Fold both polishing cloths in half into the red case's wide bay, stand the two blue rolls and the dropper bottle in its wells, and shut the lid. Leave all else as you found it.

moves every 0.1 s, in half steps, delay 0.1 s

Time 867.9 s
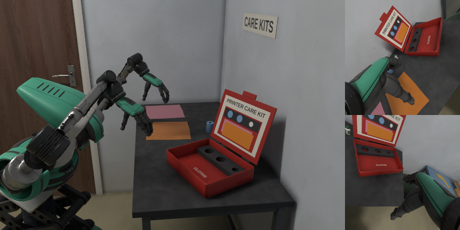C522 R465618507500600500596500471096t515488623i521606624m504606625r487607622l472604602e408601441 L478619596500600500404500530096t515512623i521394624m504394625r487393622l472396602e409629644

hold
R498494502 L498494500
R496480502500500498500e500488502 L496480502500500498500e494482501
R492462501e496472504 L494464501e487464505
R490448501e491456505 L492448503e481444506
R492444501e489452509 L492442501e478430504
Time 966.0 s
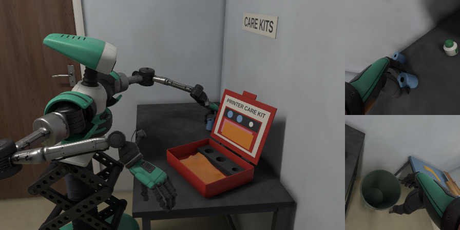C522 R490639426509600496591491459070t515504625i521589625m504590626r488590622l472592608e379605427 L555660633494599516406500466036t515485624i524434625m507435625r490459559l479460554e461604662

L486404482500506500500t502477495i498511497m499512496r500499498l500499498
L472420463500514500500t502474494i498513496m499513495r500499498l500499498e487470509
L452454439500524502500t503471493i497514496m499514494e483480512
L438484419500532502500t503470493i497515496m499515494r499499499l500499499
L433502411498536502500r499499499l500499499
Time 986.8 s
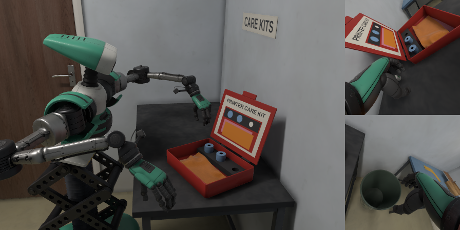C522 R490639426509600496591491459070t515504625i521589625m504590626r488590622l472592608e379605427 L542650602507600504442500581049t515485624i524422625m506422625r490460566l479461559e456603666

L590516547500500502500
L584516529
L574518502500500500500
L564520480500500500500
L554520463500500500500
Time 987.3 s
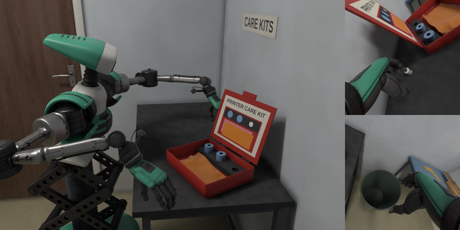C522 R490639426509600496591491459070t515504625i521589625m504590626r488590622l472592608e379605427 L562654607504600503442500582049t515485624i524422625m506422625r490460566l479461559e470606654

L547518457500500500500
L541516456500500500500
L532514463
L518508478e517496474
hold
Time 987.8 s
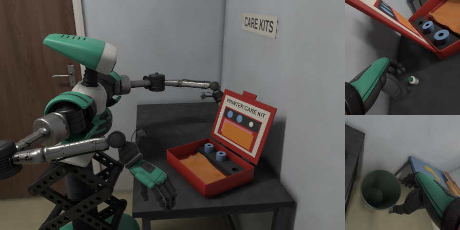C522 R490639426509600496591491459070t515504625i521589625m504590626r488590622l472592608e379605427 L572659598504600503443499582049t515485624i524422625m506422625r490460566l479461559e478608641

hold
hold
L505516494t500497500i500503500m500503500
L507534491498500500500t500495500i500505500m500505500
L505544490t500495500i500505500
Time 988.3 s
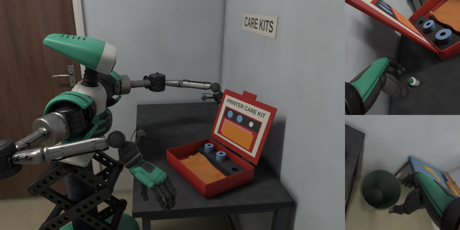C522 R490639426509600496591491459070t515504625i521589625m504590626r488590622l472592608e379605427 L572662597504600503442500582043t515483624i524425625m506425625r490460566l479461559e479609640

L502538498t500496500i500505500m500505500
L500524500t500496500
Lm500502500r500500499
Lt500489498i499506499m500505499r500500497l500500498
Lt500499500i500501500m500501500r500500499l500501500
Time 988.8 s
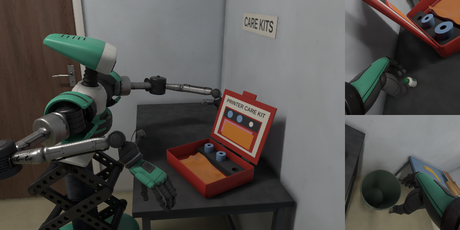C522 R490639426509600496591491459070t515504625i521589625m504590626r488590622l472592608e379605427 L573667597504600502442501582030t515475624i524431625m506430625r490460565l479461559e479611639

Li500498500m500499500r500500501l500500501
hold
hold
hold
L500502500t500495500i500505500m500504500
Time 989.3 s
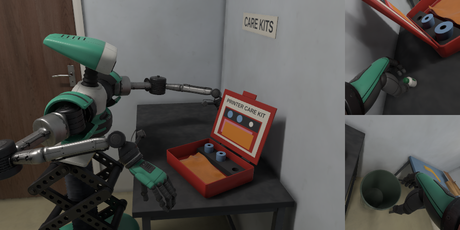C522 R490639426509600496591491459070t515504625i521589625m504590626r488590622l472592608e379605427 L573667597504600502442500582033t515477624i524429625m506430625r490460566l479461560e479611639

hold
L500504500i500505500m500504500
L500504500t500496500i500505500m500504500
Lt500499500i500505500m500504500
Lt500502500i500505500m500504500
